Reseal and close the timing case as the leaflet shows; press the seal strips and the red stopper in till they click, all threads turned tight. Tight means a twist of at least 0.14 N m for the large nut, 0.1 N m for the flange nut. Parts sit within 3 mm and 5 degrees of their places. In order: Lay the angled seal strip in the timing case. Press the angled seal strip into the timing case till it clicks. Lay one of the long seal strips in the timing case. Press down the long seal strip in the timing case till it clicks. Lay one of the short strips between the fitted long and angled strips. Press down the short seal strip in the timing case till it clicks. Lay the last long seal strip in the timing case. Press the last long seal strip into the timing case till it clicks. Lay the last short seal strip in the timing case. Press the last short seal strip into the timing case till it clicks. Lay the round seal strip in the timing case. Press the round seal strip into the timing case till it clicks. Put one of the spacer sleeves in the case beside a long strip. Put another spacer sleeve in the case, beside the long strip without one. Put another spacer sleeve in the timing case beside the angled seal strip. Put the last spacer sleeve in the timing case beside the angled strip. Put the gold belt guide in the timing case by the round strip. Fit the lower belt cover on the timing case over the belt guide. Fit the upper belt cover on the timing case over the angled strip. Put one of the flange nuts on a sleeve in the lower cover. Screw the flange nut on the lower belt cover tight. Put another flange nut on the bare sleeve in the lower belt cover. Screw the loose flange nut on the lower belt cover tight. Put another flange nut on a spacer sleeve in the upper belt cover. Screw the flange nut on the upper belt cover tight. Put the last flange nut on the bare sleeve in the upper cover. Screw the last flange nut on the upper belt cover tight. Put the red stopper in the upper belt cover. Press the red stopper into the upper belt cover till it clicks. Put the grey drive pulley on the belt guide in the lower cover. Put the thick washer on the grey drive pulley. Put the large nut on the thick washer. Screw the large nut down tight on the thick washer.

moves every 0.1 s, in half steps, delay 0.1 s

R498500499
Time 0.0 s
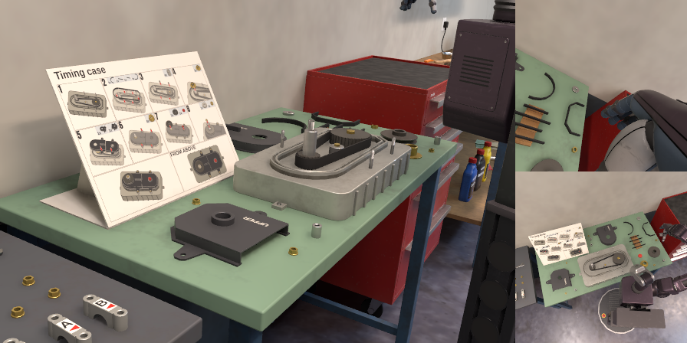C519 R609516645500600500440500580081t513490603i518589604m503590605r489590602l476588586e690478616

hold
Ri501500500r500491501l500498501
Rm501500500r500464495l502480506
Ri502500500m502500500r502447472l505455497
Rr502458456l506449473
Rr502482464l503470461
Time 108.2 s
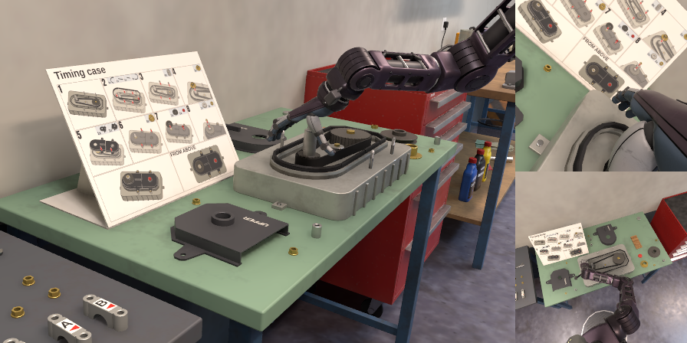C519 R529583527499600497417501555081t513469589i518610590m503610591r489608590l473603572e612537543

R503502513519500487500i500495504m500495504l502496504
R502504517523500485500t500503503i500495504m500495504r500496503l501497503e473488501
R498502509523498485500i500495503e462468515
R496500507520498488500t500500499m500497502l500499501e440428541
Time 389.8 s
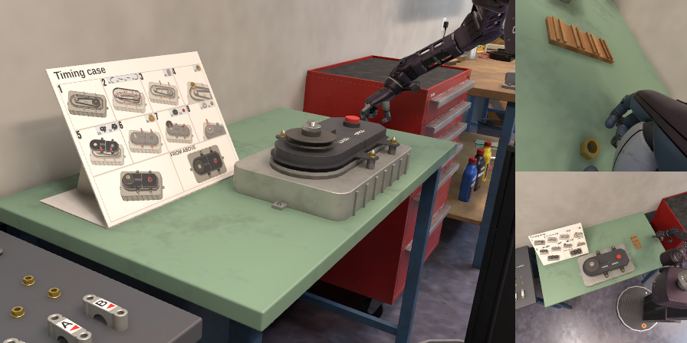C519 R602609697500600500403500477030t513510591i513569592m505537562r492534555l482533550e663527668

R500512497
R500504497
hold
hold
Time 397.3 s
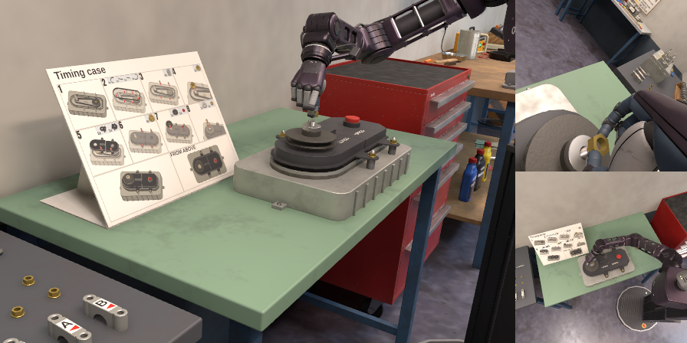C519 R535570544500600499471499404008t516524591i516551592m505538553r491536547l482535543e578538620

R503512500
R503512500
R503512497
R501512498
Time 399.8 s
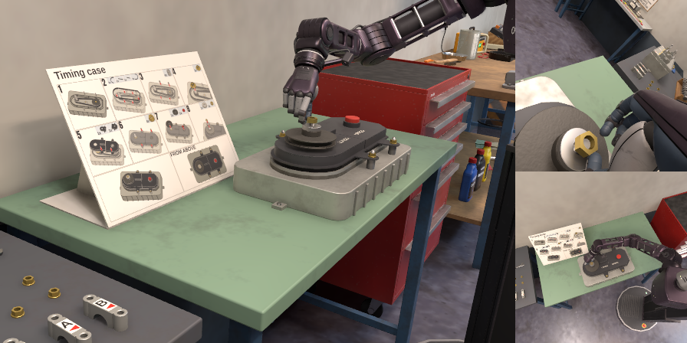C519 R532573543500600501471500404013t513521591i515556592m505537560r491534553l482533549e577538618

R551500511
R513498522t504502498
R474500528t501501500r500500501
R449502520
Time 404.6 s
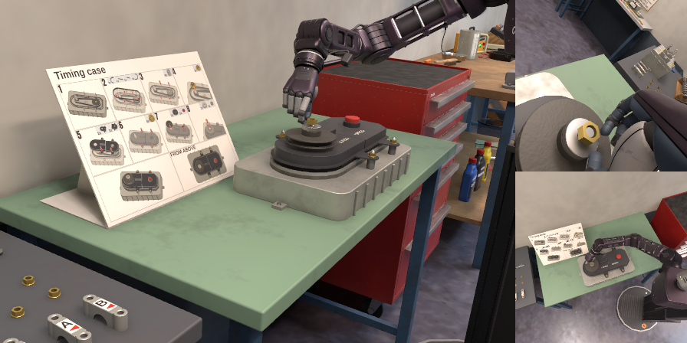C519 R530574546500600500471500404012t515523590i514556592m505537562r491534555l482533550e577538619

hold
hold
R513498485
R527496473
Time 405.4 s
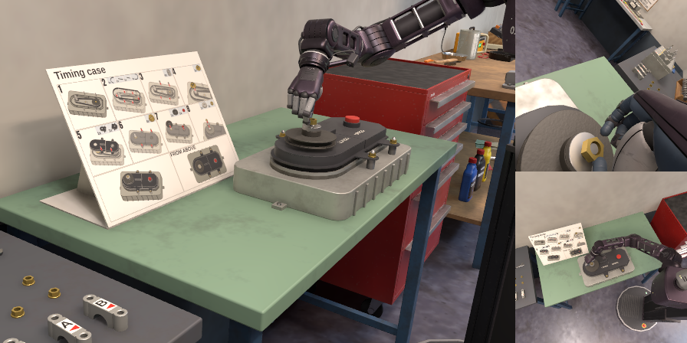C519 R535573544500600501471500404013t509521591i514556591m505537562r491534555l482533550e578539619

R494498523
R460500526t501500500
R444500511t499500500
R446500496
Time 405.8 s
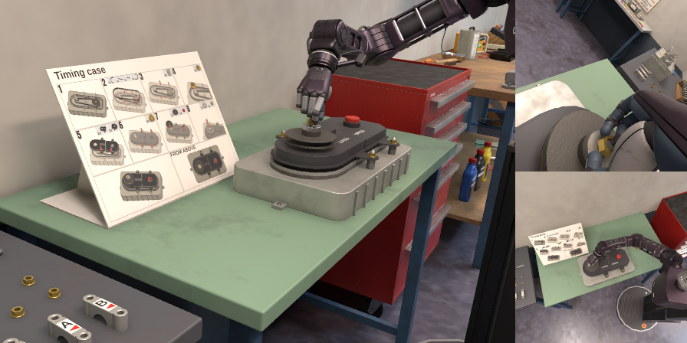C519 R537573546499600500471499404012t515523590i515558592m505537562r491534555l482533550e579539623

R477500478
R511498468
R546500473
R561498489
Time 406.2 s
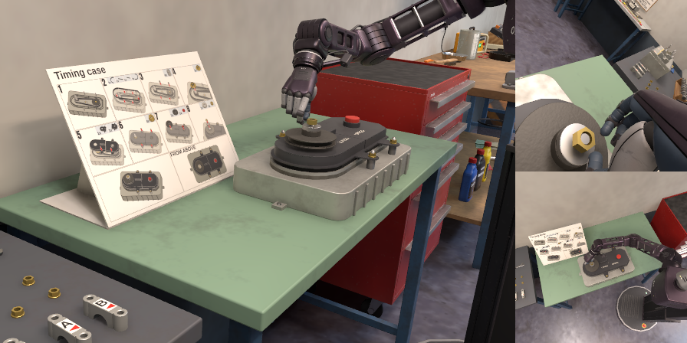C519 R531574544499600500471500404012t514523590i514556591m505537562r491534555l482533550e577538618

R559500505t505500500
R540498515t508501499
R494500523
R458502525t501501500
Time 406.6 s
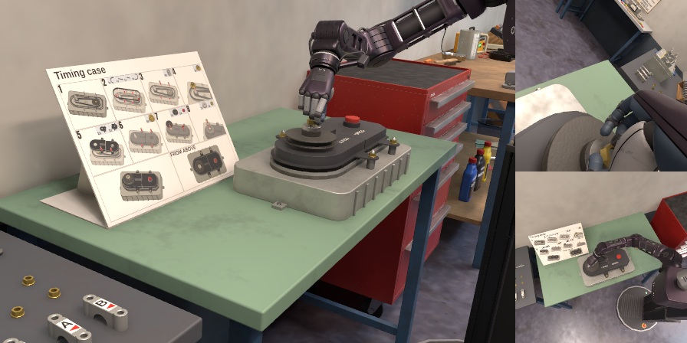C519 R540573544499600500471500404012t514522591i514556591m505537562r491534555l482533550e580540622

R443500509t499500500
R446500496t499500500
R477500478
R513498469
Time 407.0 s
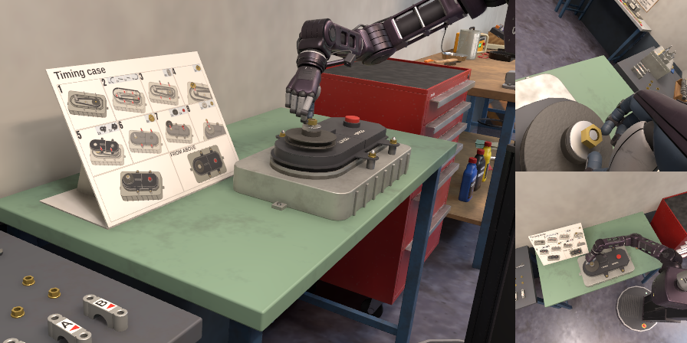C519 R531574546499600500471500404012t515522591i514557592m505537562r491534555l482533550e578538620

R549498473
R561498489
R559500505
R537498515t507503499
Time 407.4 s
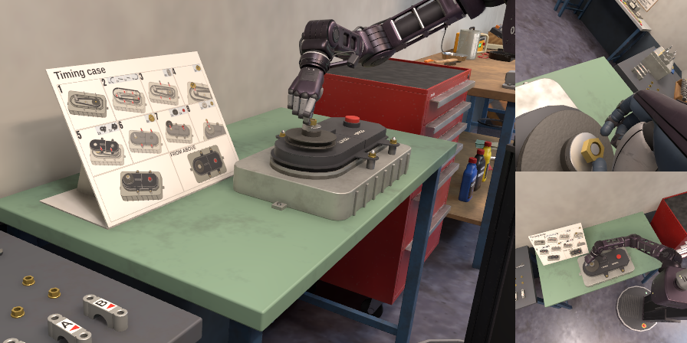C519 R535574543499600500471500404014t509520592i514556591m505537562r491534555l482533550e578540619

R492500525t502502499
R460502526t500501500
R444500511t499500500
R446500496
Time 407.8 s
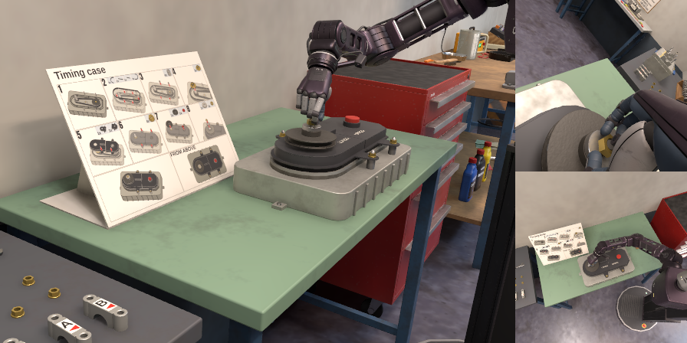C519 R537574546499600500471499404012t515523590i515558592m505537562r491534555l482533550e579539623

R477500478
R511498468
R547498472
R561498489
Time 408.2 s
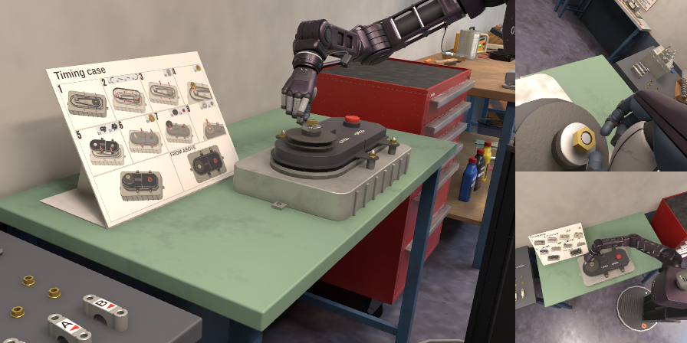C519 R531574544499600500471500404011t514523591i514556591m505537562r491534555l482533550e577539618

R559500505
R540500515t508502498
R494498523
R460500526t501500500
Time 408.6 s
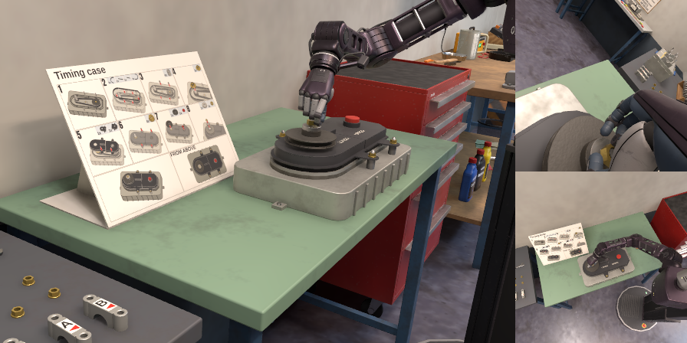C519 R540574544499600500471500404012t514522591i514556591m505537562r491534555l482533550e580540622

R443500512
R446500496t499500501
R477500478t499500500
R513498466
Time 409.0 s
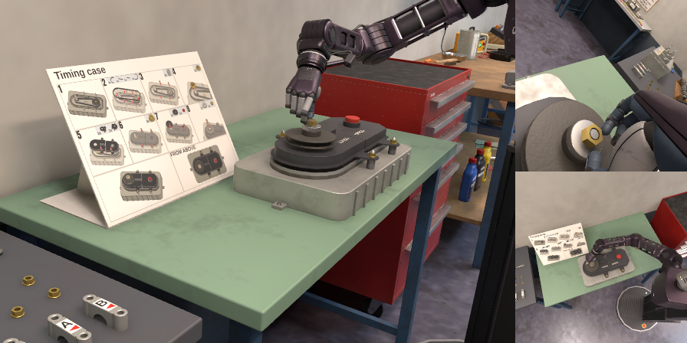C519 R531574546499600500471500404012t515523591i514557592m505537562r491534555l482533550e578538620

R547500472
R561500489
R559500505
R538498516t508503499
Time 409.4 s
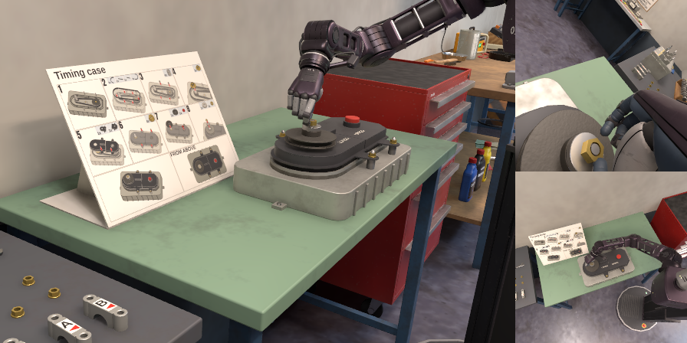C519 R535574543499600500470500404014t508520591i514556591m505537562r491534555l482533550e578540619

R492498525t503502499
R460502526t501500500
R443500509t499500500
R446500496
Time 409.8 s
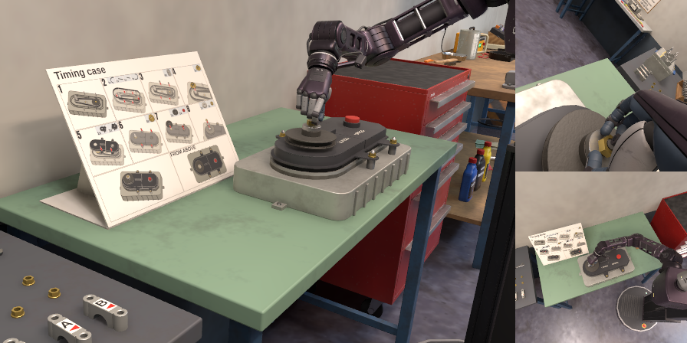C519 R537574546499600500471499404012t515523590i515558592m505537562r491534555l482533550e580539623

R477500478
R513498469
R547498472
R560498487
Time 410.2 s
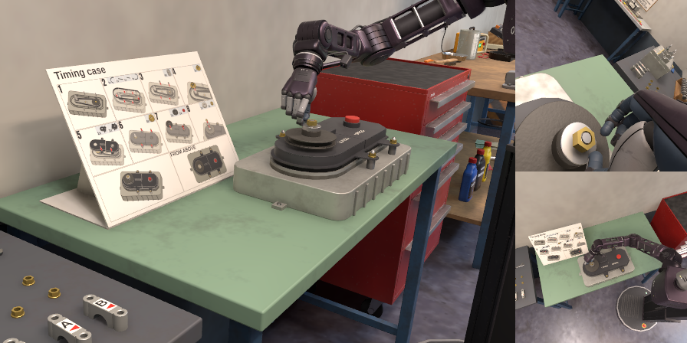C519 R531574544499600500471500404011t514523590i514556591m505537562r491534555l482533550e577539618

R559500505
R540500515t509501499
R495500525t504501499
R458500525t501500500
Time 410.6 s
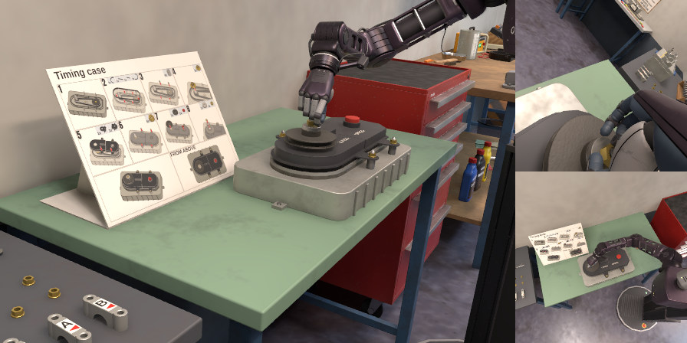C519 R540574544499600500471500404012t514522591i514556591m505537562r491534555l482533550e580540622

R441500511t499500500
R442500498
R466500490t499500500
hold
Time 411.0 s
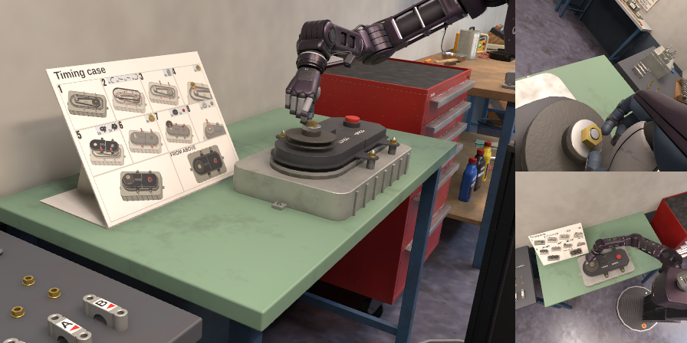C519 R531574546499600500471500404012t515522590i514557592m505537562r491534555l482533550e578538620

hold
hold
hold
R513500487
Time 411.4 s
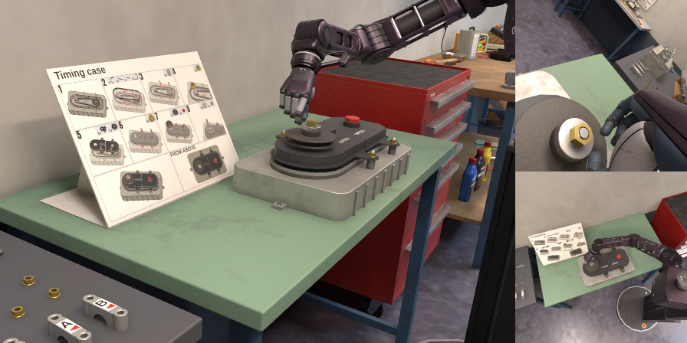C519 R529574546499600500471500404012t515522590i514556591m505537562r491534555l482533550e577538618

R528500476
R549500476501500498500
R559500489
R556500505
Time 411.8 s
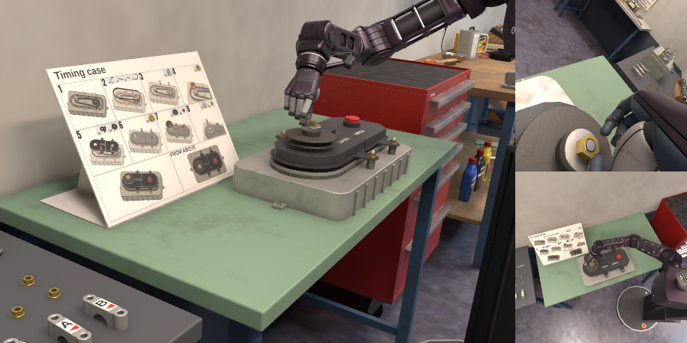C519 R533574543499600500470500404013t510521591i514556591m505537562r491534555l482533550e578539618

R534498515t506503499
R491498526t502501499
R460500526
R444500511t499500500
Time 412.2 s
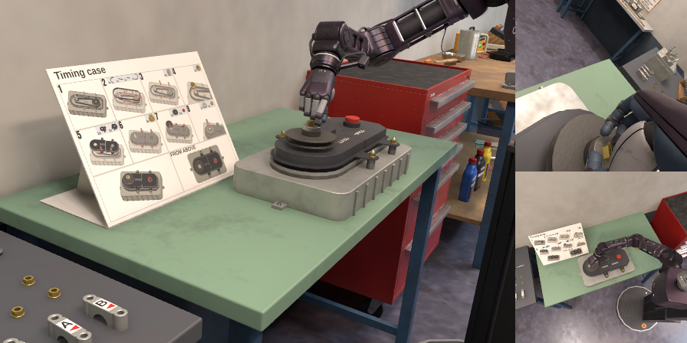C519 R539574545500600501471500404012t515523590i514556591m505537562r491534555l482533550e580540623

R446502496
R475502480
R513498469
R547498472
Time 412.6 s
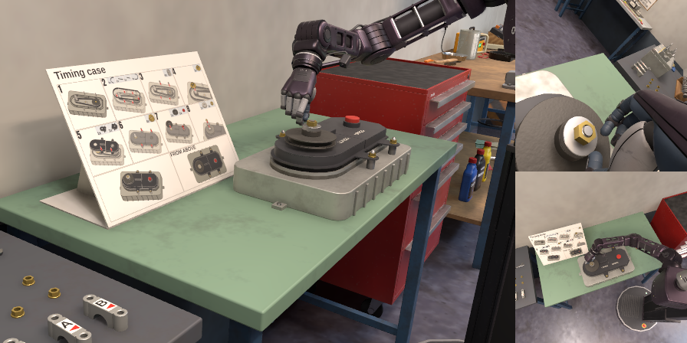C519 R530575546500600500471500404012t514523590i514556591m505537562r491534555l482533550e577538619

R561498486
R559500505t505500500
R538498516t508501499
R494498526
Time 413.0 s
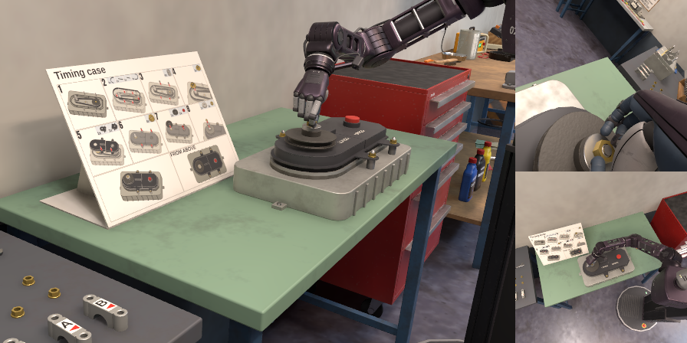C519 R538575544500600500471500404012t512522591i514556591m505537562r491534555l482533550e579540621

R458500525t500501500
R443500509t499500500
R437500497t499500500
R452500486
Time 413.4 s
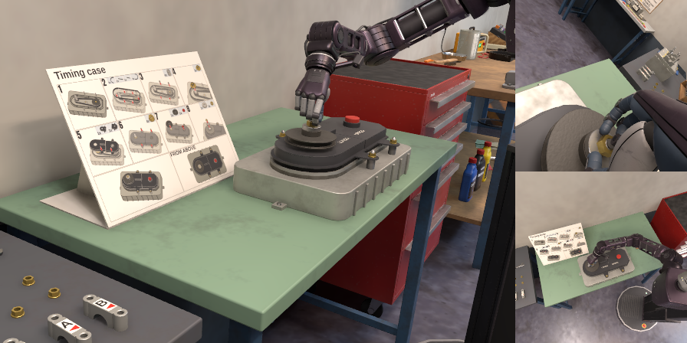C519 R537574545501600500472500404012t515522591i517556591m505537562r491534555l482533550e579539621

R496506473
R543500473
R566496487
R561496504e515504536
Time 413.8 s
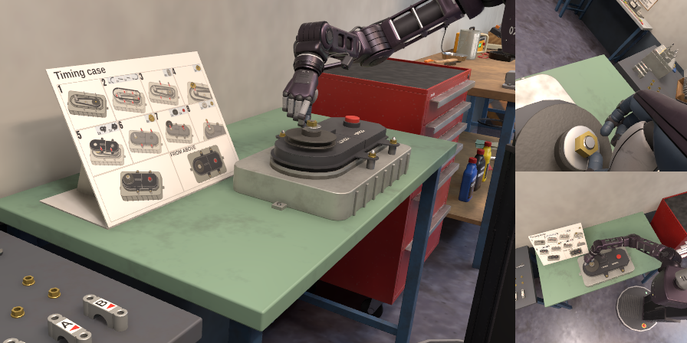C519 R532575543500600501470501404012t511522591i515556591m505537562r491534555l482533550e578539618

R541498516t510501499
R494498526
R458500525t501500500
R443500509
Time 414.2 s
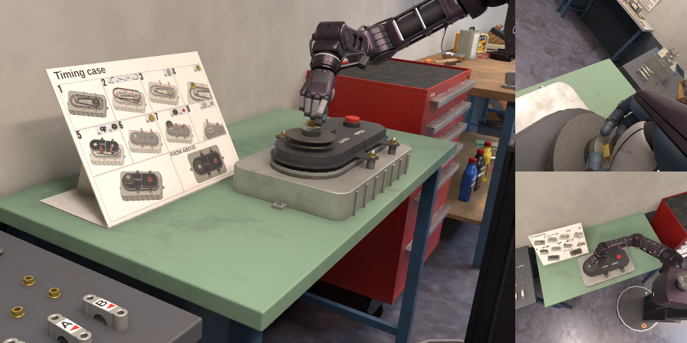C519 R539574546500600501471500404012t515522590i515556591m505537562r491534555l482533550e580539623

R439498498t499500500
R454502496
hold
hold
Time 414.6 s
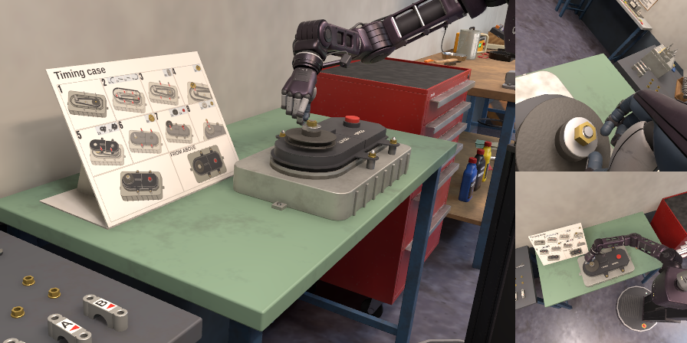C519 R529575546500600500471501404012t514522590i515556591m505537562r491534555l482533550e577537619

hold
hold
hold
hold
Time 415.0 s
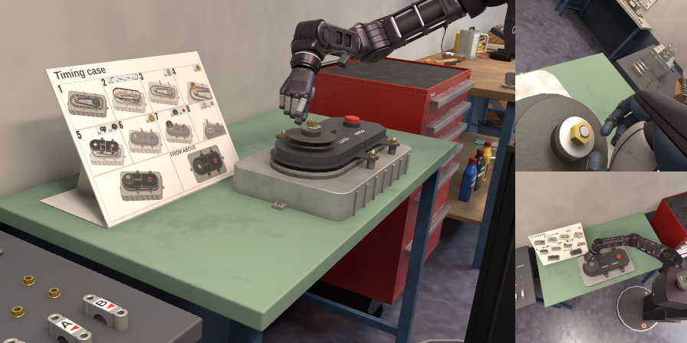C519 R529574546500600500471500404012t514522590i514556591m505537562r491534555l482533550e577537619

R501500498
R501500498
hold
hold
R510498498499498502500t500498500i500503500
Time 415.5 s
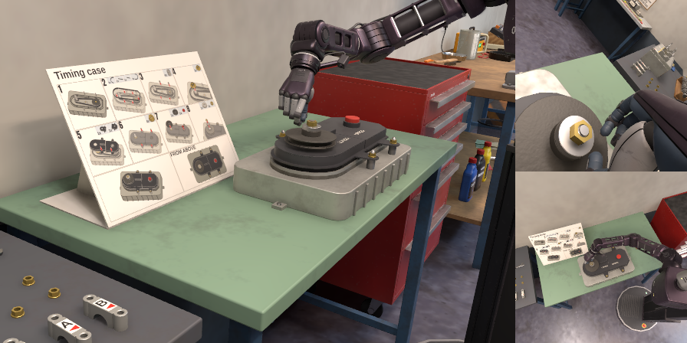C519 R529575546500600500471500404012t514522590i514556591m505537562r491534555l482533550e577537619

R518498497
R524498496500496500500t500498500
R527496496500496500500
R525498495498496499500
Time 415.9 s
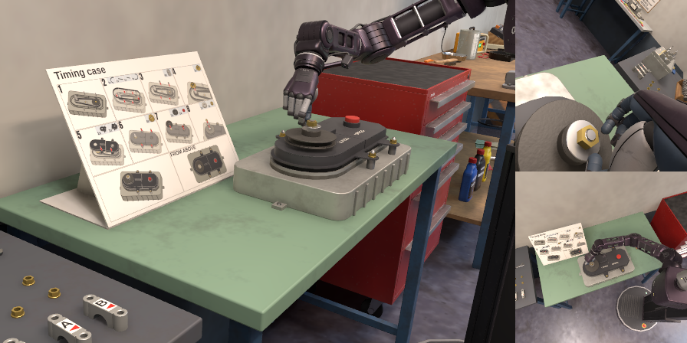C519 R532574546500600500472500404015t514521590i514559591m505537562r491534555l482533550e577538620

R521498497498496499500
R513498497
hold
hold
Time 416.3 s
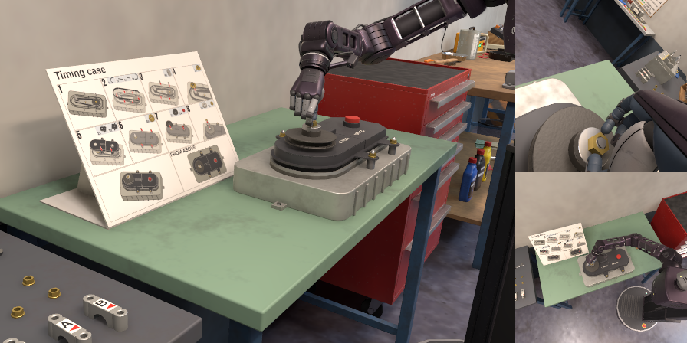C519 R535574545500600499474499403015t514520590i514559591m505537562r491534555l482533550e578538621

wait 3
R504498498
hold
hold
R503498500
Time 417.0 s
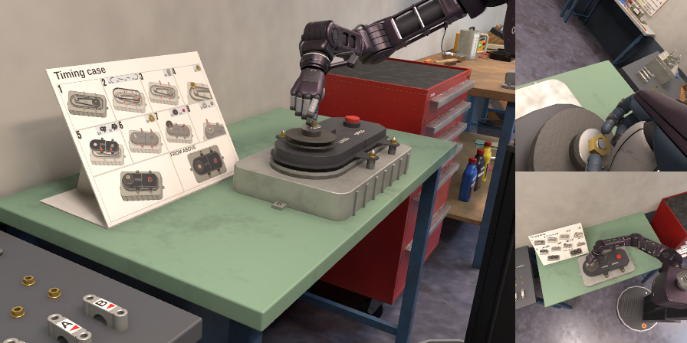C519 R535574545500600499474499403015t514520590i514559591m505537562r491534555l482533550e578538621

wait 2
R503500500t500505500i500495500
R500502500
Ri500495500
Ri500495500
R503500500i500500499
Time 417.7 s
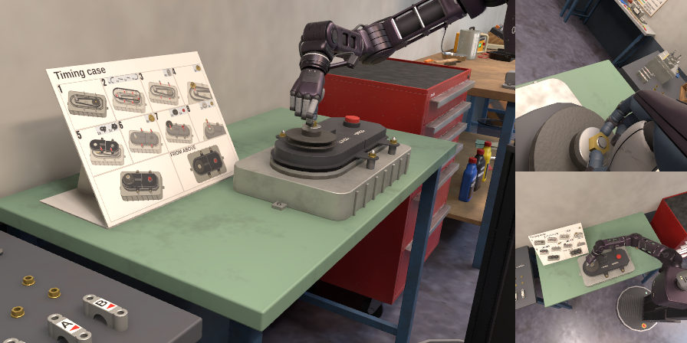C519 R535574545500600499474499403009t514525590i514555592m505537562r491534555l482533550e578538621

Rt500502499i501495498
Rt502512494i503486492m500500498r500500498l501500499
Rt503520488i505479486m500500497l501500498
Rt503522487i505478484r500500498
Rt503523486i505476484m500500497r500500498l501500498
Rr500500498l501500498
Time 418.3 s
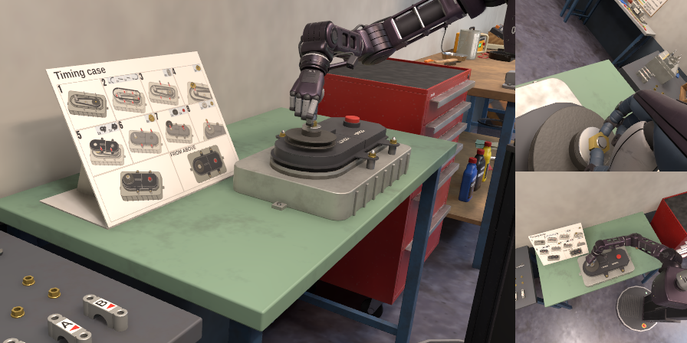C519 R535575545500600499474499403007t514526590i515553591m505537560r491534554l482533548e578538621

R503500500502506501500i506476483m500500497r500500498
R503500500500518500500r500500498l500500498
R503500500500528500500
R503500500500532500500t505523484i506476482m500500498r500500498l500500498
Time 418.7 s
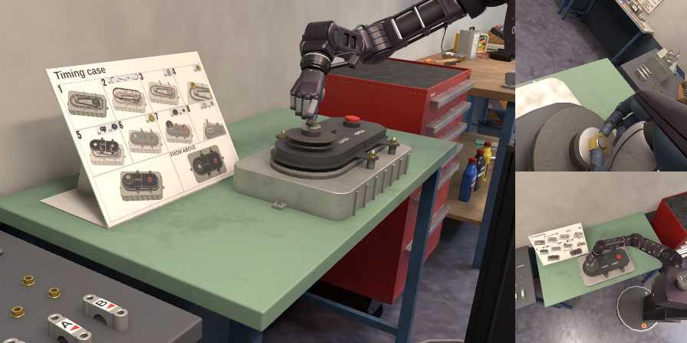C519 R535574545500600500470500404007t514526591i515553592m505537556r492534551l483533546e578539621

R502500501500532500500
R502500501500534500500t506523484m500500498r500501498l500501499
R502500501500530500500
R500500500500490500500
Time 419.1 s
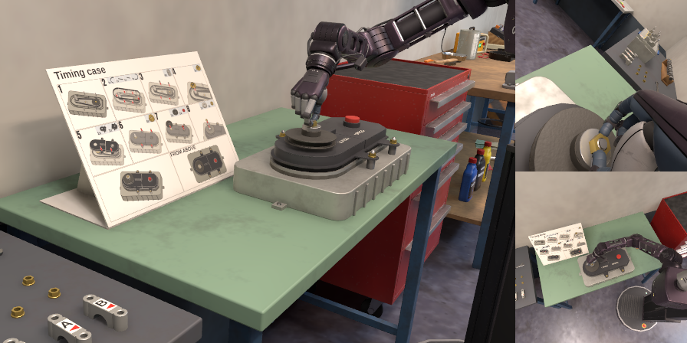C519 R535574545500600499452499412007t511526591i515553592m505537554r492534549l482533544e580540622

R500500500m500501499r500501499l500501499
hold
hold
hold
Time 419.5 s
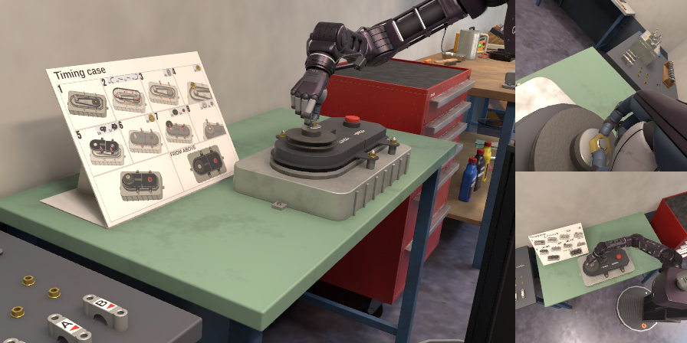C519 R535574545500600499456499410007t512526590i515553592m505538553r492535548l482534543e580540622

Rt504514493i502485492
Rt500501500i500498500
Rt499498500i499502500
R504496498t499496500i498504500
R505476497t499491499i498509499m500499502r500500501l500500501
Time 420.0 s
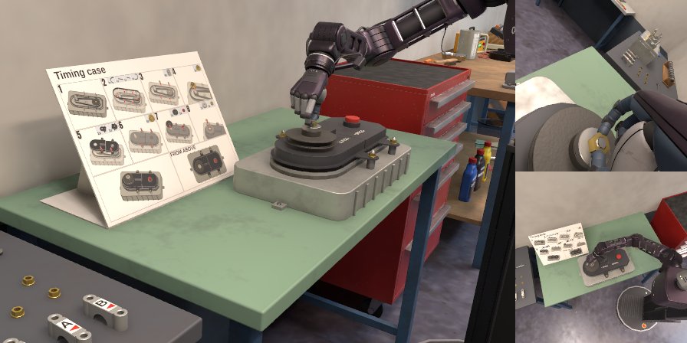C519 R535574545500600499456499410008t512525591i516554592m505538553r492535548l482535543e580540622

R512452492t500484501i497518500m500499505l500499503
R528430479t501486501i498514500r500499505e483474499
R547422469502500501500i499507500m500500505r500500504l501499504e472458500
R559422461m500500505r500499502e466446497
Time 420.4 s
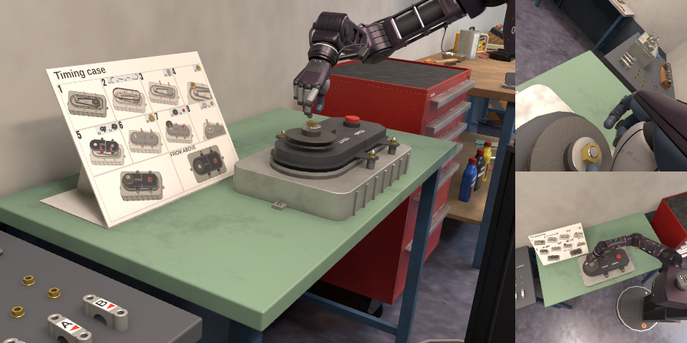C519 R537567544500600499456499410030t512511591i513570592m505537557r492535550l482534545e578538622

R562430463r500500502l500500502e466442497
R553446471e474452494
R542462478r500500502l500500501e481462495
R524482486l500500501e490478497
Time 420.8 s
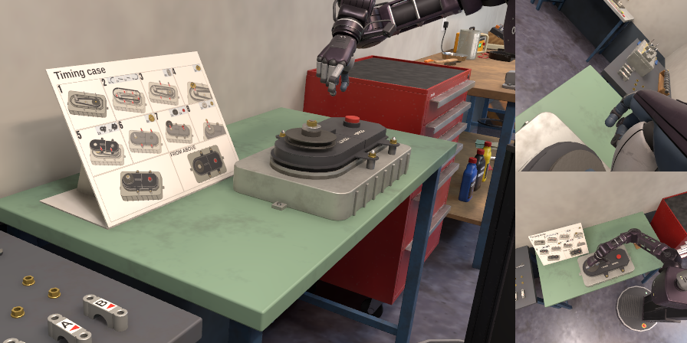C519 R547554537499600500456500410034t512508591i513571592m505537562r492535553l482533548e572528621

R511492493r500500501l500500501
hold
Rr500499501
Rl501500501
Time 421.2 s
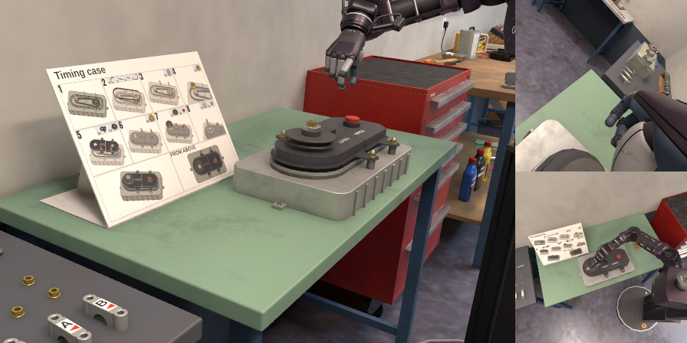C519 R550552536500600500456500410034t512508591i513571592m505537562r492535555l482533549e571525621

hold
hold
hold
hold
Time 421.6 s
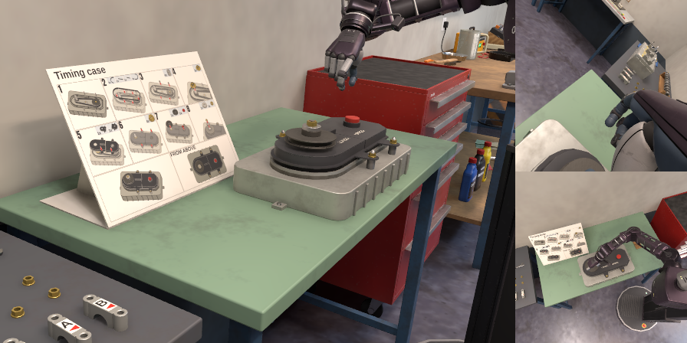C519 R550552536500600500456500410034t512508591i513571592m505537562r492534555l482533550e571525621

hold
hold
hold
hold
